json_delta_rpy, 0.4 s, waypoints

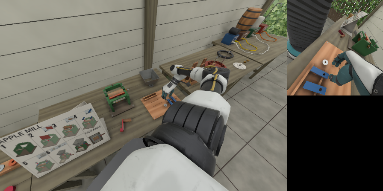R 204 -581 835, -8 4 -100, 37 93 1, 32, tips 15 23 124, 24 70 126, 6 70 125, -10 40 67, -21 39 59. Base. Head -50 51. Camera 43 -66 1495, 39 -48 -79, -77 -64 1

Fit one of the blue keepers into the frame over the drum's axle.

{"arm": {"position": {"x": -23.0, "y": -13.7, "z": -9.4}, "rotation": {"roll": 0.2, "pitch": 1.1, "yaw": 0.6}, "thumb": {"thumb_x": -0.2, "thumb_y": -0.2, "thumb_z": 0.0}, "index": {"index_x": 0.0, "index_y": 0.2, "index_z": 0.0}, "middle": {"middle_x": 0.0, "middle_y": -0.1, "middle_z": 0.0}, "ring": {"ring_x": -0.9, "ring_y": 0.1, "ring_z": -0.5}, "little": {"little_x": -0.1, "little_y": 0.1, "little_z": 0.0}}, "base": {"forward": -0.2, "left": -0.2, "turn_left": 0.0}, "head": {"pan": 0.1, "tilt": 0.0}}
